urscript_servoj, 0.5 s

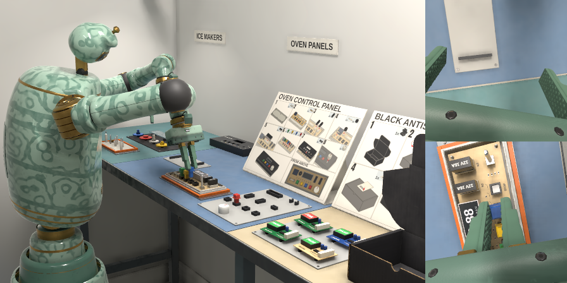R joints 121 30 -106 122 -132 123 114, 441 -172 74, 16 -38 -91, -92 -38 0, 13. L joints 98 65 -64 128 -102 103 -52, 405 191 152, 3 -41 -91, -100 -7 0, 110. Torso joints 229. Base. Camera 228 -1875 556, 16 96 -23, 99 -16 0
servoj([2.1071, 0.5271, -1.8417, 2.1330, -2.3075, 2.1397, 1.9932]) # right
rq_move(226) # right
servoj([1.7075, 1.1263, -1.1086, 2.2416, -1.7739, 1.7956, -0.9031]) # left
rq_move(1) # left
set_torso([0.229])
set_base([0.000, 0.000, 0.0000])

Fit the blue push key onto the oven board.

servoj([2.0884, 0.5282, -1.8480, 2.1340, -2.3222, 2.1270, 2.0047]) # right
rq_move(239) # right
servoj([1.7057, 1.1268, -1.1093, 2.2412, -1.7743, 1.7943, -0.9035]) # left
set_base([0.000, 0.000, 0.0001])
